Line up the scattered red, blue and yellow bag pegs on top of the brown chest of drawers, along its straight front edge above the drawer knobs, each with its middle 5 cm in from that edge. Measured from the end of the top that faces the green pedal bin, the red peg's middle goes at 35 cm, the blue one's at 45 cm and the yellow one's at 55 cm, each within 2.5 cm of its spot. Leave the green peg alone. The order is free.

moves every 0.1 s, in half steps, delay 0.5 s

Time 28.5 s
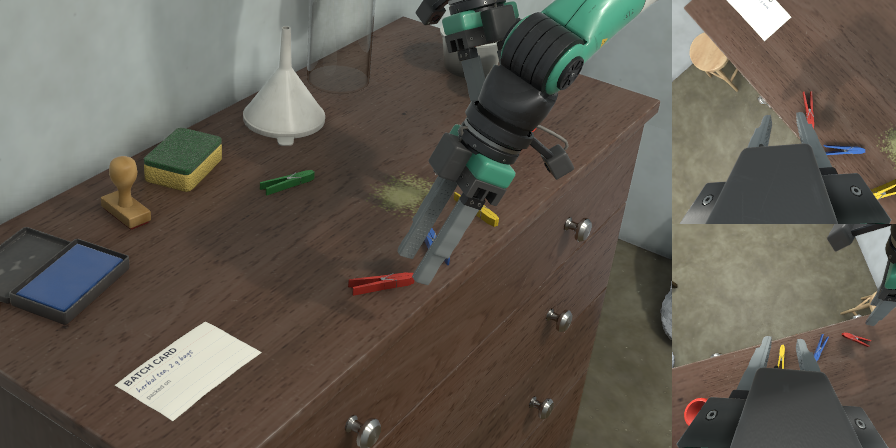C534 R554651522528586457416500445036e497580591 L526665478459590488472500596036e591580522

hold
hold
hold
hold
hold
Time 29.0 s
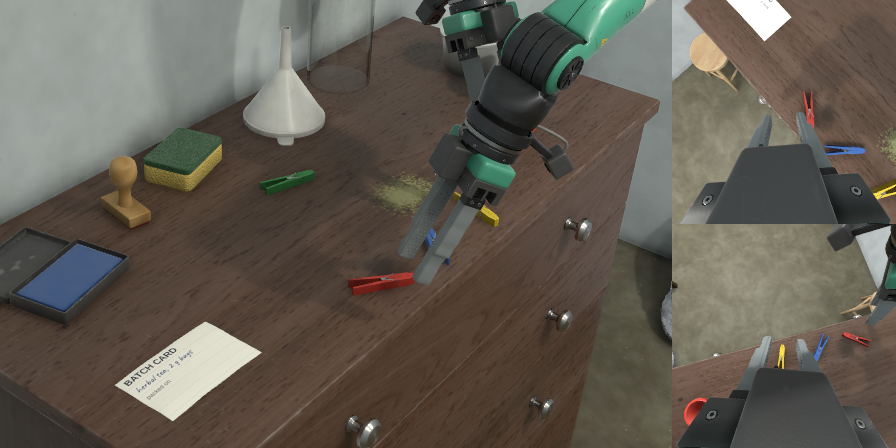C534 R554651522528586457416500445036e497580591 L526665478459590488472500596036e591580522

done
